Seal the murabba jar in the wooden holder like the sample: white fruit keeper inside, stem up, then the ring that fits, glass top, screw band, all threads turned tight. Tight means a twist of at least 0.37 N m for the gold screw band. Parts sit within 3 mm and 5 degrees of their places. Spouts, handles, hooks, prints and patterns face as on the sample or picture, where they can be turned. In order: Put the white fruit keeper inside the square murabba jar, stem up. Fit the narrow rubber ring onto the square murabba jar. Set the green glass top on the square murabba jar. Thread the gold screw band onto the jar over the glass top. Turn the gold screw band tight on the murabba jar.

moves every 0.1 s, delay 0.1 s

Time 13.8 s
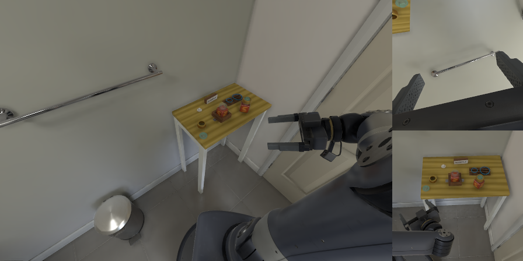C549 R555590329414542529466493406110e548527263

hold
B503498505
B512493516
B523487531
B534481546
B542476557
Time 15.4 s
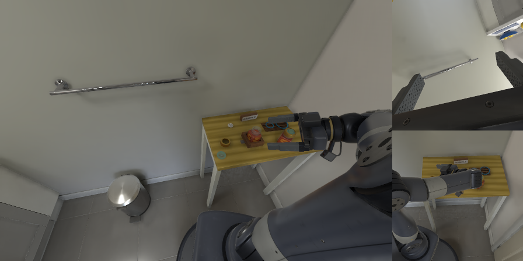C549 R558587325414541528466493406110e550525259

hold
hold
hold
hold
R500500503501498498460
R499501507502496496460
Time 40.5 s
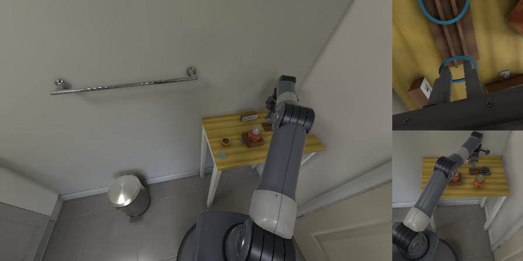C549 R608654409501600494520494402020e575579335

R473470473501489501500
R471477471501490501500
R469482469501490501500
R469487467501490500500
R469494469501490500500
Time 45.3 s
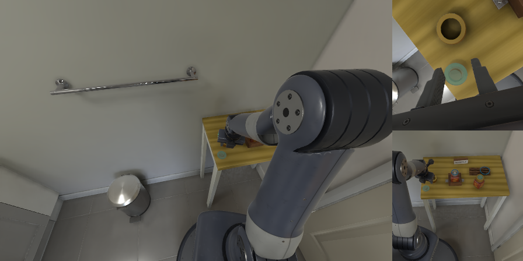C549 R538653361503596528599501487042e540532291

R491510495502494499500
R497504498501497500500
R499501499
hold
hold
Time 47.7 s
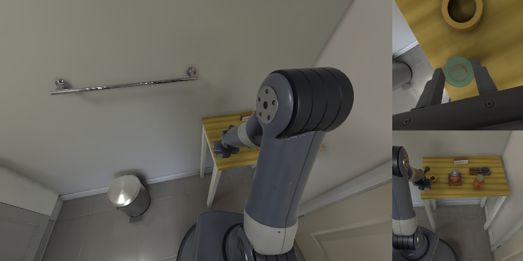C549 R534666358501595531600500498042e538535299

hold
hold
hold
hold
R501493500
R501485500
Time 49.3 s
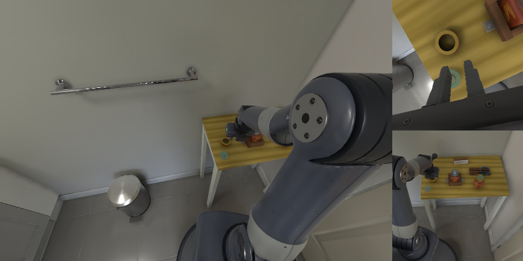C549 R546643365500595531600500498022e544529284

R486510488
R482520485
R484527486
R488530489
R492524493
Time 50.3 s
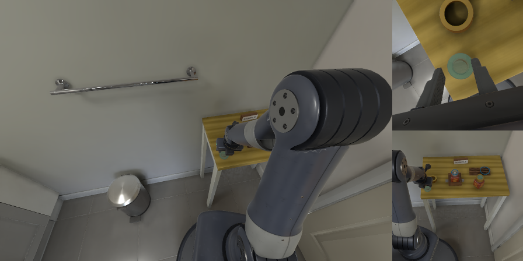C549 R536658357500595531600500498042e540532291

R501509501
R501513501
R501514501
R501512501
R501509500
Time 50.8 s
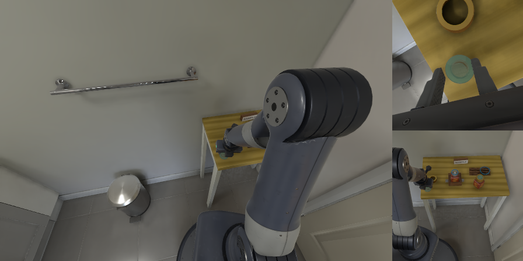C549 R537663358500595531600500498042e540534297

hold
hold
hold
R500500499500500500477
hold
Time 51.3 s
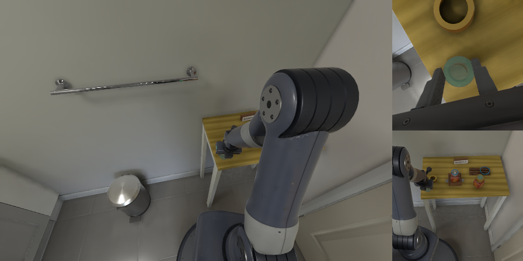C549 R537666358500595531600500498041e540535299

hold
hold
hold
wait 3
R501493500
R501486500
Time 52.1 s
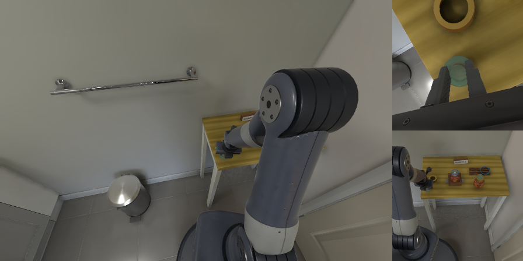C549 R537666358500595531600500498024e540535299

R504474501
R508464504
R516461508
R524464513
R531468518
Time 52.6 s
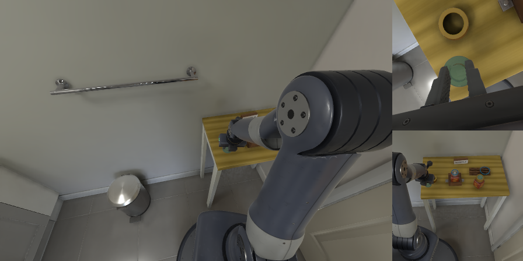C549 R540651360500595531600500498024e542530287

R536474521
R539479522
R539485523
R541488524
R540492523
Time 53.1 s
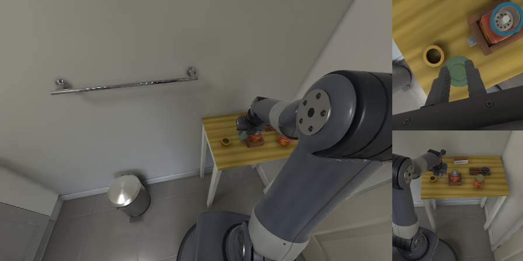C549 R560638372500595531600501498024e548530287

R539494522
R535496520
R526498515
R516499508
R507499503
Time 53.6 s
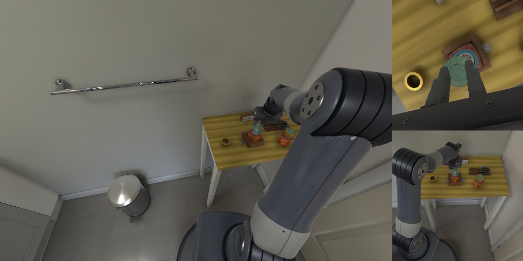C549 R579635383500595531600501498024e555535296

hold
hold
hold
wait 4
R500505499
R500510499
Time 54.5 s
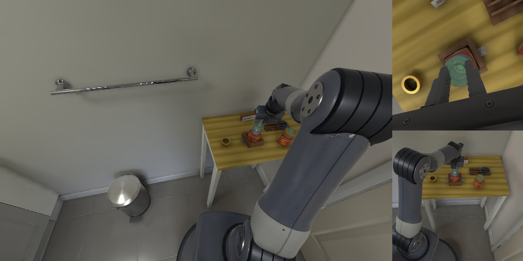C549 R580635384500595531600500498024e556535297

R500512499
R500511499
R500509499
R500507500
R500504500
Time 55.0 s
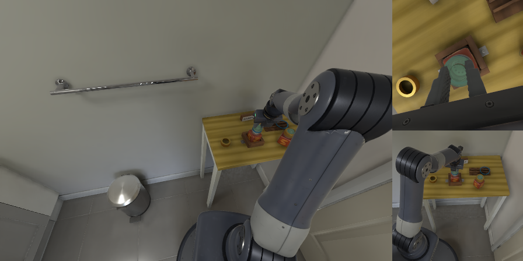C549 R580641384500595531600500498024e557537299

R500501499
hold
hold
R500499499500501500511
hold
hold
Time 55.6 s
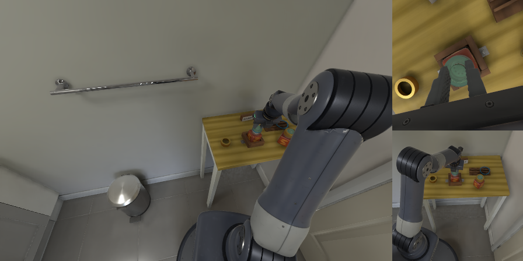C549 R580642384500595531600500497026e557537300

hold
hold
hold
R500493499500499499500
R499486499500498499500
R495480498498493499500
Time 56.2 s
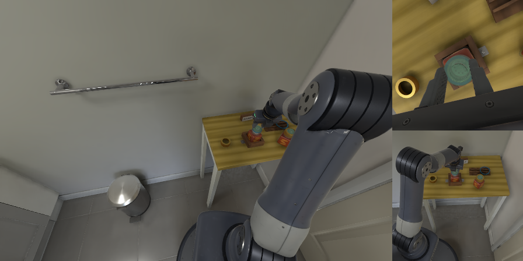C549 R580641384501595531600499498035e557537299

R490478497497487498534
R482482497496484498500
R475490496495483498500
R471499496495483497500
R471506495495483497500
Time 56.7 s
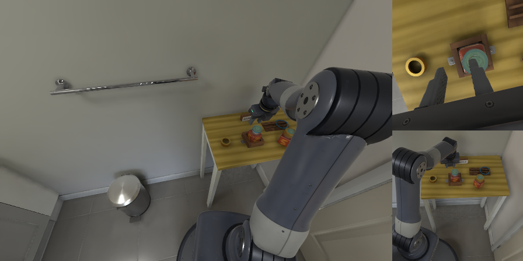C549 R571632382497597524597497524036e553535296

R473512495495483498500
R475515495496483498500
R475518495496483498500
R477520496495483497500
R479522496495483497500
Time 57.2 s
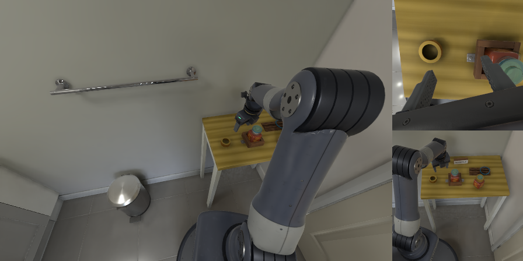C549 R556640380496599514584496554069e549536300

R480522496496483498500
R480522496496483498500
R481523496495483497500
R483522496495484497500
R486521497496485498500
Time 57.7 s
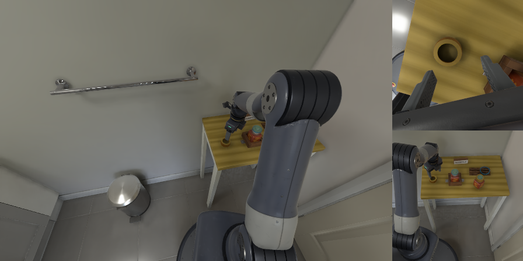C549 R545653378499600504562498579069e545540308

R490515498497489499500
R493509498499493499500
hold
R500501499
hold
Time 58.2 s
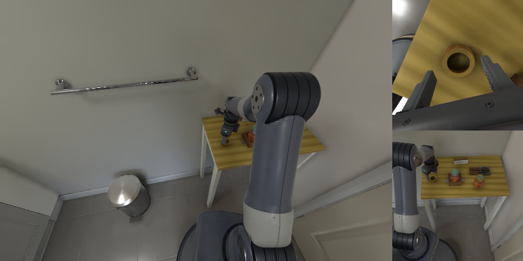C549 R541659377501600500549499587069e542544313

hold
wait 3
R501498499
hold
R501499499
hold
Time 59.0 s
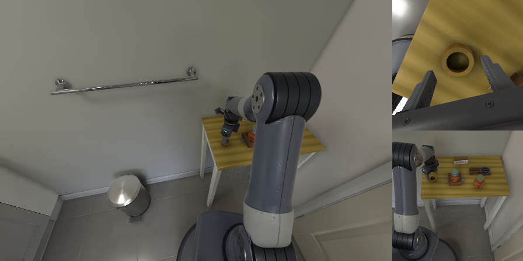C549 R541659377500600501549499587069e542544313

hold
R501505499
R501510499
R501515499
R501517499
R501515499
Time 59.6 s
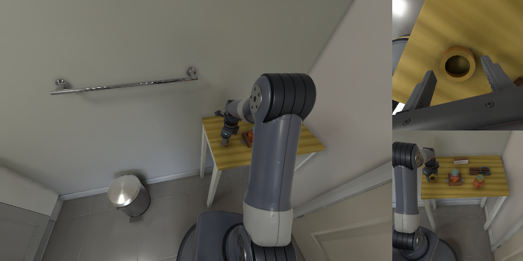C549 R542664377500600500549499587069e542546315

R501511499
R500505500
R500501500
hold
hold
R501499499499500500476
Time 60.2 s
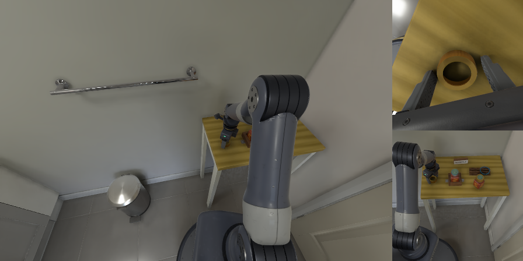C549 R542669378500600501549499587069e542548318

hold
hold
hold
hold
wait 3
R500493499
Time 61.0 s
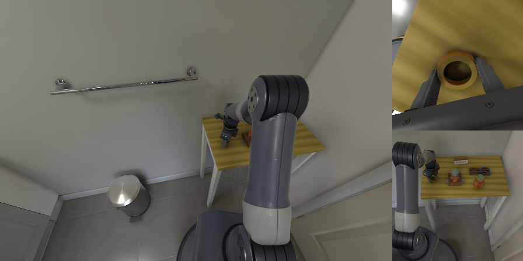C549 R542668378501600500549500587053e542548318

R500485499501498500500
R501478499501492500500
R504473499500486500500
R507470500499483500500
R510470500499483500500
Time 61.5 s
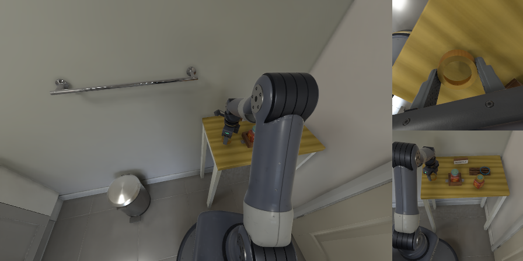C549 R542660378501600500539499592053e543544314

R513471501500482500500
R516473501500482500500
R519474501500482500500
R521477501500482500500
R524480502500482500500
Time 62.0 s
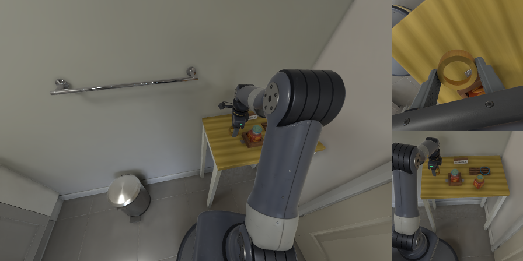C549 R550644378500600500506500600053e546540307

R527482503500482500500
R529486503500482500500
R529490503500482500500
R530493503500482500500
R531496503500482500500
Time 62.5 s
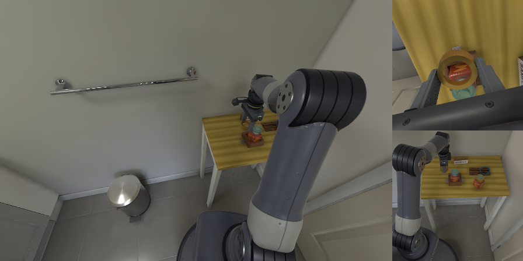C549 R564636380500600500472500596053e551539305

R531500503500482499500
R527502503500484499500
R520502502501489500500
R512502500500493500500
R506500500500496500500
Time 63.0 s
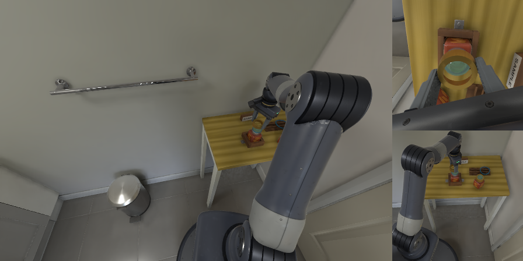C549 R579636382500600500445500583053e557542308

hold
hold
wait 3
R499500499
hold
hold
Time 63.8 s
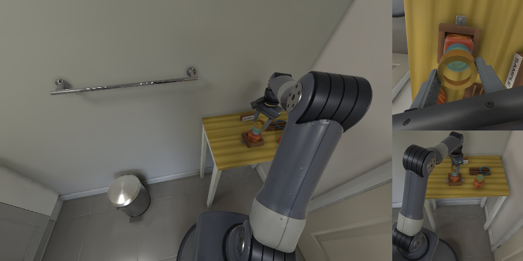C549 R580636382500600500442500581053e558542308

hold
R500504499
R500509499
R500511499
R500510499
R500509499
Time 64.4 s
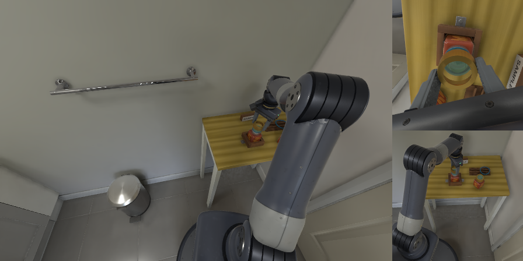C549 R580640382500600500442500581053e558543310

R500506499
R500503499
R500502499
R500502499
R500502499
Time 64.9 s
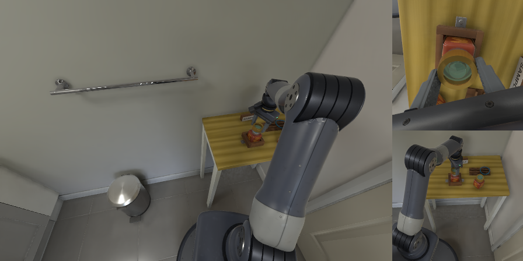C549 R580643382500600500442500581053e558544311

R500502499
R500502499
hold
hold
hold
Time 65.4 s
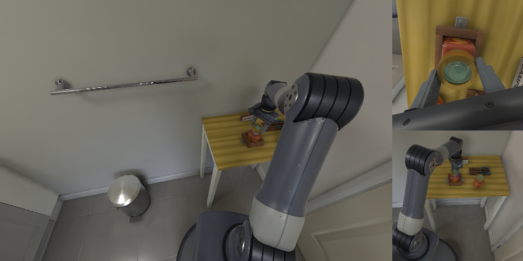C549 R580645382500600500442500581053e559544311

R501500499
R501500500
R501500500
R500501499
R500502499
R500502499
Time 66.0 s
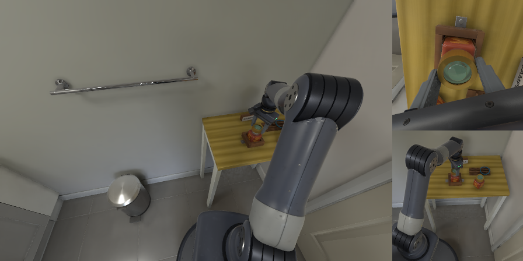C549 R580645383500600500442500581053e559545311

hold
hold
hold
R500500499500513500500
R500500499500527500500
R500500499500539500500
